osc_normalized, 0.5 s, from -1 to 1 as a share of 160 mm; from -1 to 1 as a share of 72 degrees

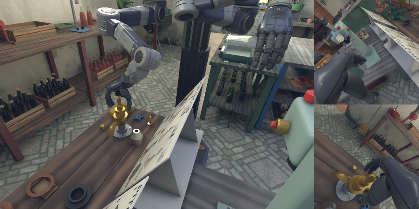R 543 -137 139, -1 0 -100, 5 -100 0, 63, tips 15 8 124, 24 85 125, 6 85 125, -10 40 66, -21 39 60. L 422 293 374, 0 0 -100, -100 0 0, 96, tips 15 12 123, 21 -106 124, 4 -106 125, -13 -107 122, -28 -104 102. Base. Camera 1022 224 546, -76 -32 -56, -41 91 4

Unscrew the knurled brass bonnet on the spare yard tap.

[-0.001, -0.001, -0.091, -0.001, 0.001, -0.206, -0.31, 0.000, 0.000, 0.000, 0.000, 0.000, 0.000, 0.000, 0.000, 0.000, 0.000, 0.000, 0.000, 0.000, 0.000, 0.000, 0.001, 0.002, -0.001, 0.000, 0.000, 0.000, -1.00, 0.000, 0.000, 0.000, 0.000, 0.000, 0.000, 0.000, 0.000, 0.000, 0.000, 0.000, 0.000, 0.000, 0.000, 0.000, 0.000, 0.000, 0.000]
